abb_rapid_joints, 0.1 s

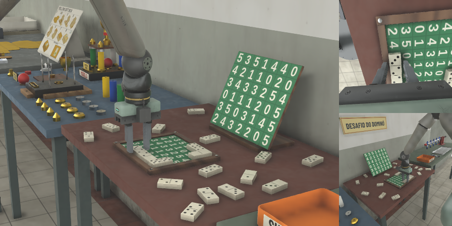R joints 19 40 22 113 -27 32 -69, 508 -10 29, 0 0 -100, 100 1 0, 37. Torso joints 501. Base. Camera -6 -1122 475, 46 84 -28, 88 -48 0
MoveAbsJ [18.7,39.7,21.6,113.5,-26.6,31.8,-69.1], vmax, fine, tool0;
g_MoveTo 36.8;
Set_torso [501.3];
Set_base [0.0,0.0,0.0];

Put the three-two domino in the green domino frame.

g_MoveTo 40.2;
